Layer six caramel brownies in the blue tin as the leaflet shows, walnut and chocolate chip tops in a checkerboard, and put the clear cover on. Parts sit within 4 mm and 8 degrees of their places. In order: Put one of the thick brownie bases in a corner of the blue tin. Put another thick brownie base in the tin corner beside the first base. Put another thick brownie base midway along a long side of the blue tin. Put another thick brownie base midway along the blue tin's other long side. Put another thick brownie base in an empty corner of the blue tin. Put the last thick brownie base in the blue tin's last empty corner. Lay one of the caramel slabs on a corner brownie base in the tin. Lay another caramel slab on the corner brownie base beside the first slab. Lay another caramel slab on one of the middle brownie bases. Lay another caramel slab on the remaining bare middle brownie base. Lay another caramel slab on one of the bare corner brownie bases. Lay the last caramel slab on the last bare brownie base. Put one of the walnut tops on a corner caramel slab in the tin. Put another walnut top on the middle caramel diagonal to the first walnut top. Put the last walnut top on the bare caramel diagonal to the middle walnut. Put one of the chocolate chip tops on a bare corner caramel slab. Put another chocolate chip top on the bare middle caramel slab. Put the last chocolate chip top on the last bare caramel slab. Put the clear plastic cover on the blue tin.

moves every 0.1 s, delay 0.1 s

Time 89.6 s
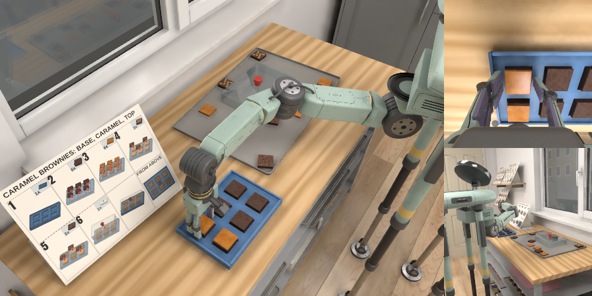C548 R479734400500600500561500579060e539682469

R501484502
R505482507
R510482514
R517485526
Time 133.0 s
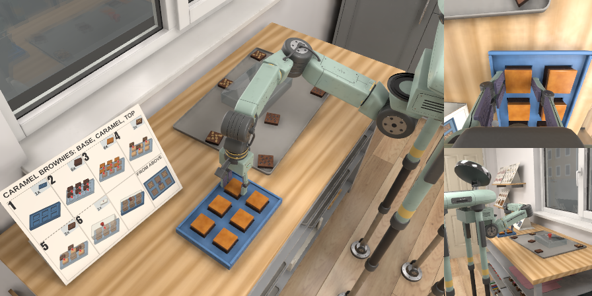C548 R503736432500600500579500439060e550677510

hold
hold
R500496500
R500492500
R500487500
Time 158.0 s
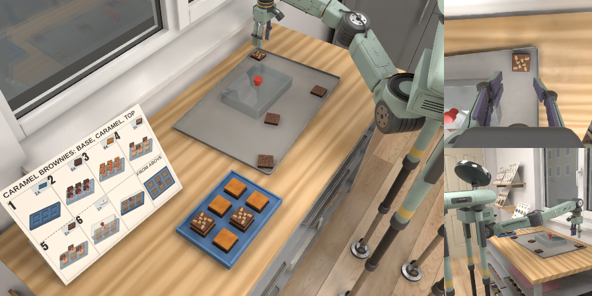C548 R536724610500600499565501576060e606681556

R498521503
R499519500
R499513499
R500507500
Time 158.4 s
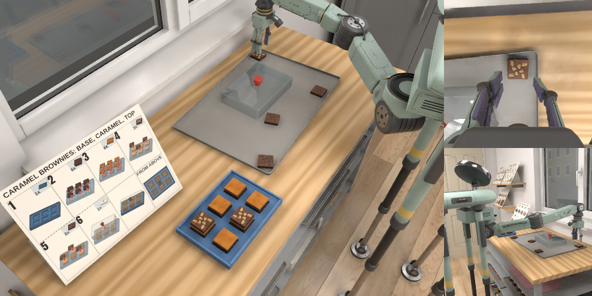C548 R536731610500600500565500576060e607684557

R500503500
hold
hold
hold
R499506499500501500500
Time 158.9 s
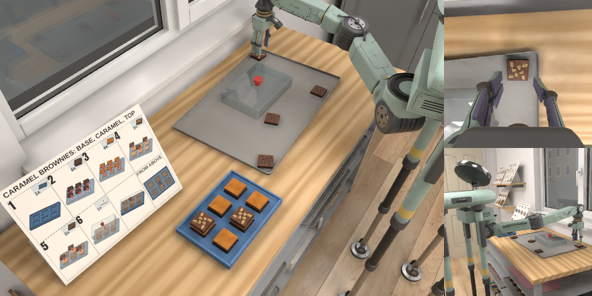C548 R536732610500600500565500576060e608685557

R499512499
R500516499
R500516499
R500514499500500501500
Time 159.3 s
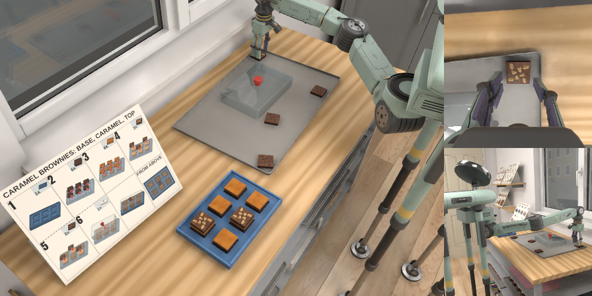C548 R536738610500600500565500576060e609688558

R500511500
R500506501
R500504500
R500502500
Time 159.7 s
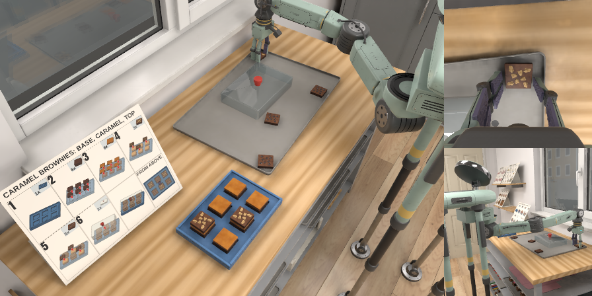C548 R536741610499600500565500576060e610689558

hold
R500500500500500500486
hold
hold
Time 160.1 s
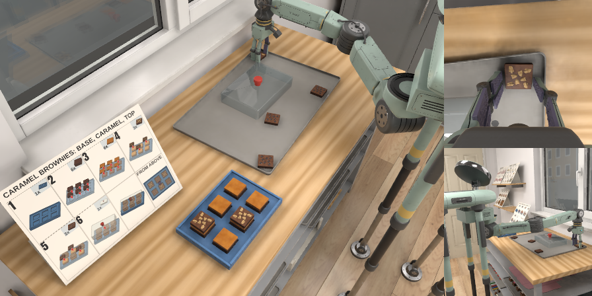C548 R536741610500600500565500576052e610689558

hold
hold
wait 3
R500493500
R500485500
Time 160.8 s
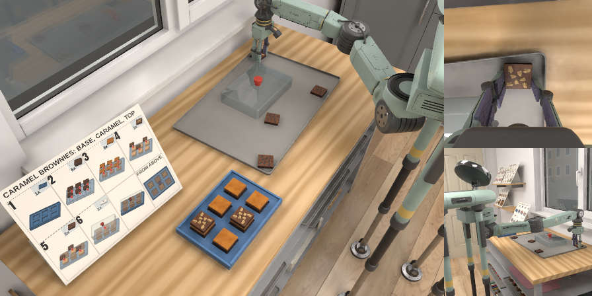C548 R536741610500600500565500576049e610689558

R500474500
R500466498
R499462492500500499500
R497463484
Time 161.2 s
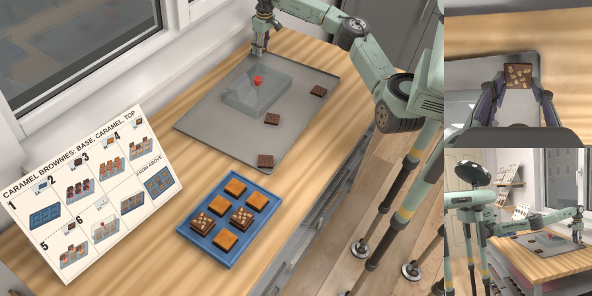C548 R536730610499600500566500576049e608683557

R494471470
R493480458
R492489447499499500500
R491496440
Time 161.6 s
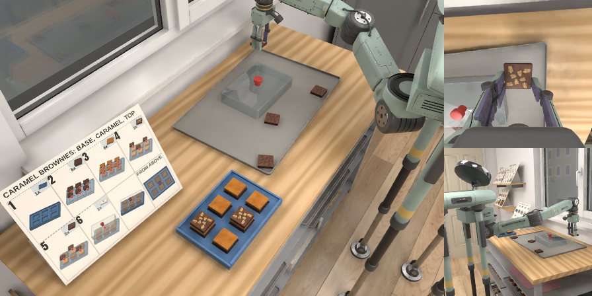C548 R533719596500600501565499576049e614677557

R490500437
R490501436
R490501436499499500500
R489500436
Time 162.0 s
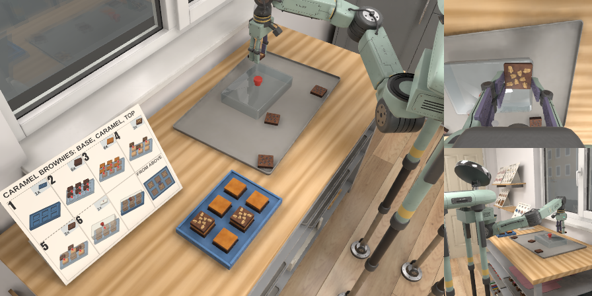C548 R529718570500600501565499576049e617676557

R489500436
R490500436
R490500435499499500500
R489500435
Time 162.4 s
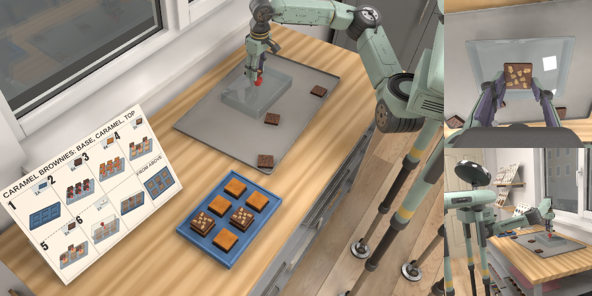C548 R525718543500600501564499577049e612674555

R489500435499499500500
R489500437
R489500435
R490500436499499500500e468490485
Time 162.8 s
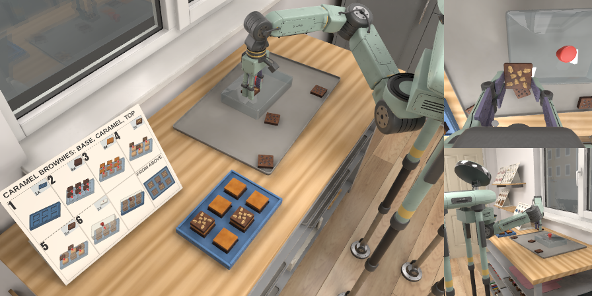C548 R520718516500600501563499578049e600670551

R490500437e468489483
R490500438
R490501436
R490500436499499500500
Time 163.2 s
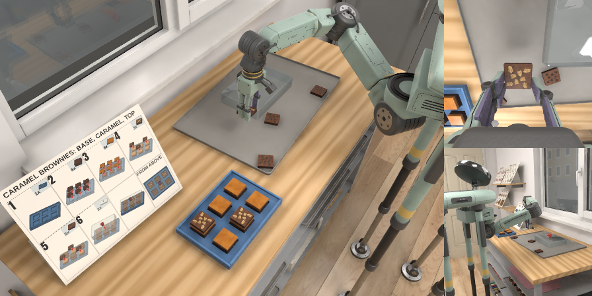C548 R515718486500600500562499578049e585666543

R490499436e456508473
R489500436500499501500e455510469
R489501438e461502465
R490500438
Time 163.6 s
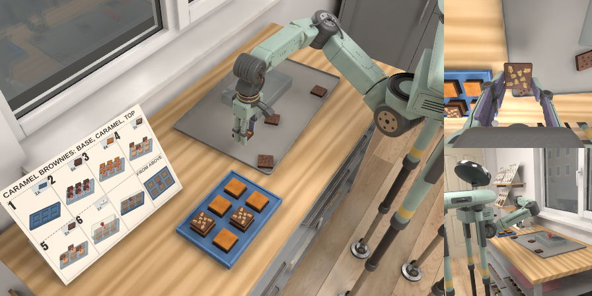C548 R511719463500600501562499579049e567668529

R491499438499499500500
R491500444
R492503455
R494507465
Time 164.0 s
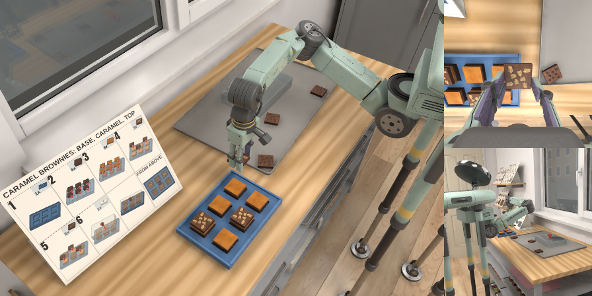C548 R507719436501600500561499579049e554667512

R496511480
R498514490
R500514497
R500513499
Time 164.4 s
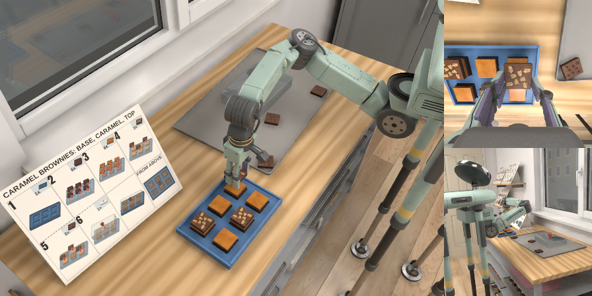C548 R506723430501600500561500579049e551669508

R500508500
R500505501
hold
hold
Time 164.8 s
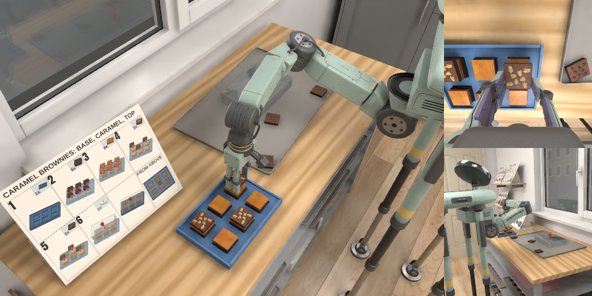C548 R506727430500600500561500579049e551670509

hold
R501504500500499500500
R501509500
R500512500
